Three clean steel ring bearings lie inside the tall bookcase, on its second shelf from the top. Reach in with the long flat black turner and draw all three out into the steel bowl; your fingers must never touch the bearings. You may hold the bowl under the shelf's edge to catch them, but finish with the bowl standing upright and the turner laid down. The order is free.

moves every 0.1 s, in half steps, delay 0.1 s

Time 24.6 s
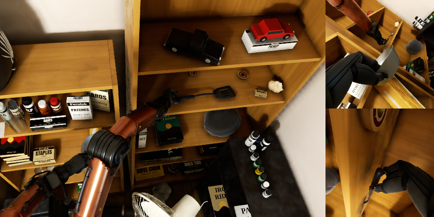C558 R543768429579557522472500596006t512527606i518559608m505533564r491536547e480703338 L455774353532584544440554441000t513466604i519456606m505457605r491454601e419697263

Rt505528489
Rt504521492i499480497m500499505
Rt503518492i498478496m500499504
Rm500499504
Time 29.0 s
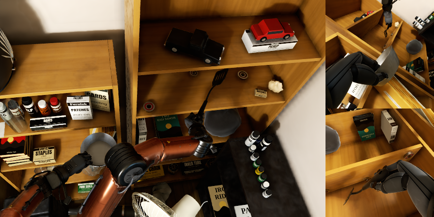C558 R565753399550516585433570526002t514531605i519562608m505531574r491536547e494697324 L455774353532584544440554441000t514466604i518456606m505458605r490454601e419697263

R527488465485472465500 L512504503
R527490469487472465500 L525510508498498498500
R528490473489472465500 L538516515496498498500
R530490475491470465500 L552522517494498499500
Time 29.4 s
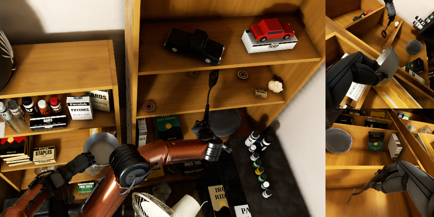C558 R571750392535514593451587505002t514531605i519562608m505531574r491536547e497698324 L460776355533584543441554440000t514466604i518456606m505458605r490454601e422699265

R528490475493470465500 L558524521494498499500
R522492474497470466500 L558524523496498498500
R513490471497468468500 L558524521496498496500
R501490466497466470500 L558522521496498496500e538534516
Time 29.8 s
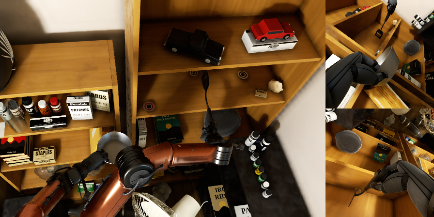C558 R575749387515512598475596492002t513531605i519562608m505531574r491536547e501700323 L473782360533586540443552436000t514466604i518456606m505458605r490454601e428706270

R492492463499464472500 L558520523496498498500
R489494465501464472500 L557516525496496500500
R485494469501464472500 L555512527
R484492475504464474500 L553508527500496500500
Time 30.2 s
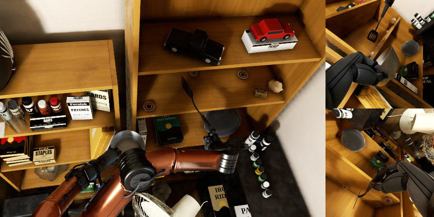C558 R572747379491512599499599488002t513531605i519562608m505531574r491536547e502699321 L486786365533587538444550434000t514466604i518456606m505458605r490454601e435714273

R482492482506462473500 L553506527500496500500
R481494486506462475500 L549504526
R479494490508464475500 L542502524500498500500t502469482m499509495r501502499
R478494496510464477500 L530502519
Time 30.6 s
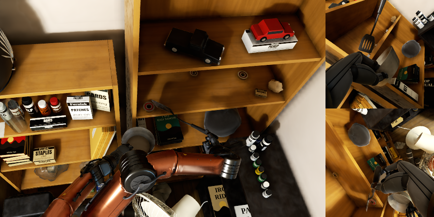C558 R567746376466512593521598495002t512532605i520562609m505531574r491536547e502699320 L497787371531587538445549432000t513466604i518456606m504458605r490454601e439722276

R478494498510468479500 L517500510500498500500m500507497
R484496500507476485500 L509498505i497522489m502502500r500501500
R488496501505486491500
R494498501504492496500 Lm501506497
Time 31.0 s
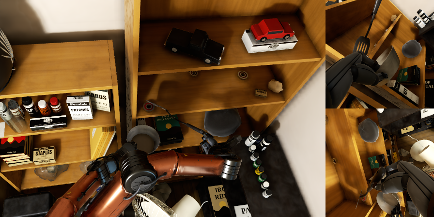C558 R563745376451512586533594505002t513532605i520562608m505531574r491536547e503699319 L499788372531587538446549431000t513466604i519456606m503456606r490453602e440725277

Li497521489m501508495r500504498
hold
hold
hold
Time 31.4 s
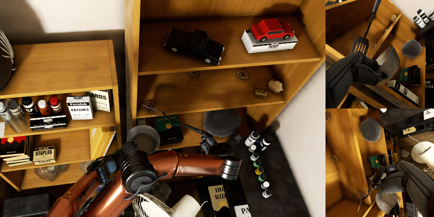C558 R563745376449512585533594507002t513532605i519562608m505531574r491536547e503699319 L499788372531587538446549431000t513466604i518456606m503457605r490453601e440724277

L500498500e477504512
Le460506518
Le460508518
Le467510515
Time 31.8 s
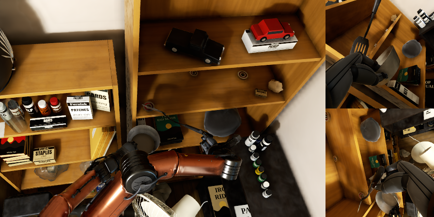C558 R563745376449512585533594507002t513532605i519562608m505531574r491536547e503699319 L499788372531587538446549431000t513466604i518456606m503457605r490453601e434726280

L500496498e471508511
Le477510512
L500498500
Le485510507
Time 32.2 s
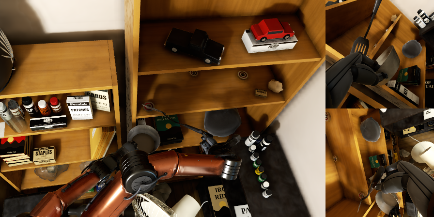C558 R563745376449512585533594507002t513532605i519562608m505531574r491536547e503699319 L499788372531587537446549431000t513466604i518456606m503457605r490453601e429727282

hold
L498498500502500500500e484508505
Le484508505
hold
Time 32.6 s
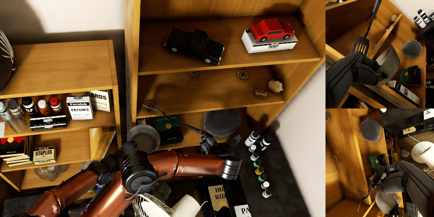C558 R563745376449512585533594507002t513532605i519562608m505531574r491536547e503699319 L499788372531587538446549431000t513466604i518456606m503457605r490453601e426729283

Le488506505
hold
R500500498498500500500 Le486510505
hold
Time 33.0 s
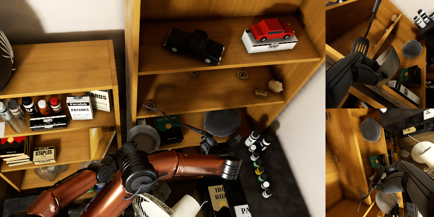C558 R563745376449512585533594506002t513532605i519562608m505531574r491536547e503699319 L499788372531587538446549431000t513466604i518456606m503457605r490453601e424731284

Le486510505
Le484512505
Le484514505
R498498500
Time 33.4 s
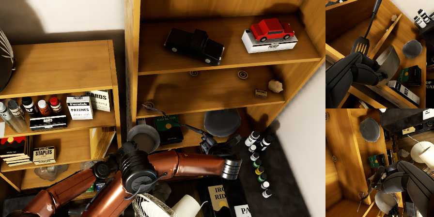C558 R563745376449513585533594506002t513531605i519562608m505531574r491536547e503699319 L499788372531587538446549431000t513466604i518456606m503457605r490453601e421733285

hold
hold
hold
L498498500e492506503
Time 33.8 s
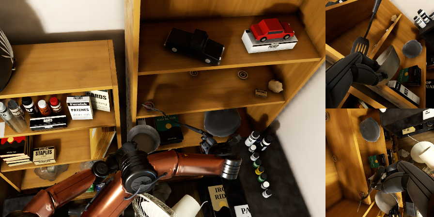C558 R563745376449513585533594506002t513531605i519562608m505531574r491536547e503699319 L499788372531587538446549432000t513466604i518456606m503457605r490453601e421733285

Le488512505
Le484516505
Le484518505
Le483524508
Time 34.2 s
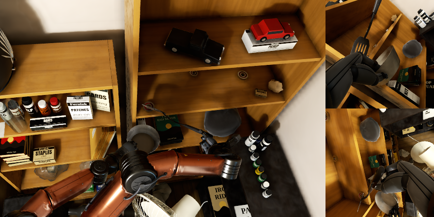C558 R563745376449513585533594506002t513531605i519562608m505531574r491536547e503699319 L499788372532587538446549431000t513466604i518456606m503457605r490453601e418736286

Le481532510
L498498500e479534508
L498496500e479538508
Le481544508
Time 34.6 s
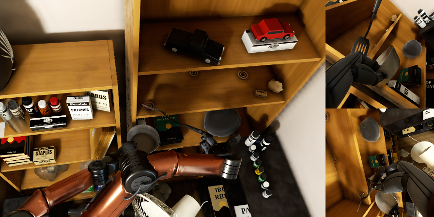C558 R562745376449513585533594506002t513531605i519562608m505531574r491536547e503699319 L499788372531587537446549431000t513466604i518456606m503457605r490453601e414743288

Le485550507
L500498500e488552505
L500496500502500500500e490554503
R502498502 L498498502e496542502
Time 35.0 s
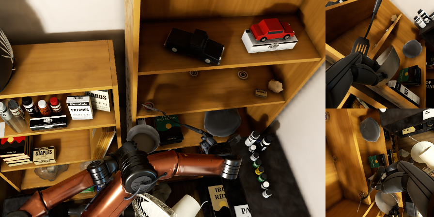C558 R563745376449513585533594506002t513531605i519562608m505531574r491536547e503699319 L499788372531587537446549431000t513466604i518456606m503457605r490453601e411754289

R502498504e504500496 L502498504500498500500e506514499
R505496512 L507500507500496500500e514498501
R508492521e504502502 L513498509500496500500e524490500
R507496533502500500500e509516511 L517502514500494498500e534492499
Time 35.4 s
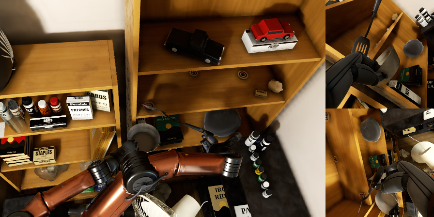C558 R564744379449513585533594506002t513532605i519562608m505531574r491536547e504700319 L501788374530588538447548430000t513466604i518456606m503457605r490453601e414755289

R504498544504498498500 L520500518500492498500e540498498
R501500550504496498500 L518500518498492500500
R501500550504496498500 L516500519498494500500
R498506544506494497500 L514502517500494500500
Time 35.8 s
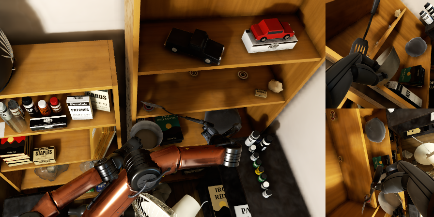C558 R564744389447511584534594509002t513531605i519562608m505531574r491536547e507704323 L504789378529588538451548427000t513466604i518456606m503457605r490453601e423754288

R499510536508494495500 L510500517500494500500
R500514526509492493500 L507496513500494500500
R501516514511490493500 L503496508
R503514506510492495500 L500498504
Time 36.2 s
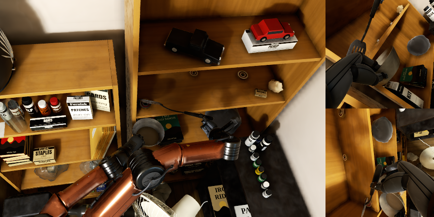C558 R564748395442508581537591518002t514531605i519562608m505531575r491536547e510709325 L506789381527588539454547425000t513466604i518456606m503457605r490453601e430754287

R502510502506494497500 L500498502i497522489r501502499
R500506502504496498500
hold
hold
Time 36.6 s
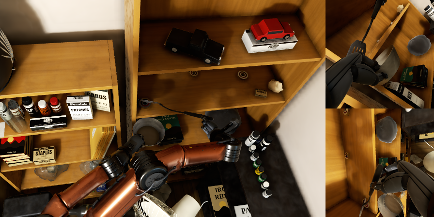C558 R565749396440506579538590522002t515531605i519562608m505531575r491536547e511711325 L506789381527588539454547425000t513466604i518457606m503457605r491453601e430755287

hold
Re495506507 Li497521489m501508495r500501500
hold
Re493508513
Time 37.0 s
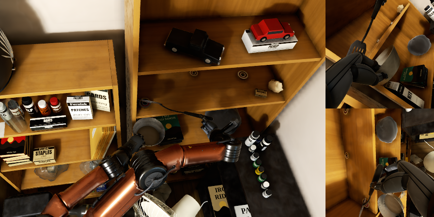C558 R565749396440506579538590522002t515531605i519562608m505531575r491536547e511712326 L506789381527588539454547425000t513466604i518457606m502457605r491452601e430755287

Lm501508496r500503499
R502500500
R506500503
R511498507
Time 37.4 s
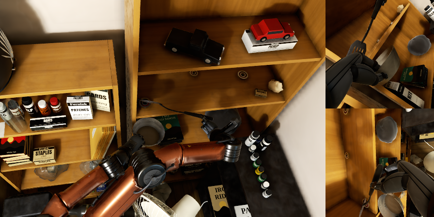C558 R565749396440506579538590522002t515531605i519562608m505531575r491536547e511714328 L506788381527588539454547425000t512466604i518456606m502457605r490453601e430755287

R517498510
R521498512
R521498512
R517498510498502500500
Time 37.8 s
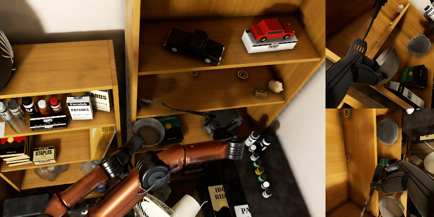C558 R569749399440506579538590522002t515531605i519562608m505531575r491536547e515719327 L506789381527588539454547425000t512466604i518456606m502457605r490453601e430755287

R511496505496504500500e507518505
R502492498490510505500
R493490491485514509500
R488484483481518512500
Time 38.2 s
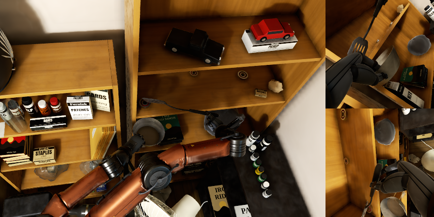C558 R570748399444509583535593513002t515532605i519563608m505531575r491536547e515720328 L506789381527588539454547425000t512466604i518456606m502457605r490453601e430755287

R486482479477520514500
R484482479477522516500
R480484482480522518500
R476484482482522518500
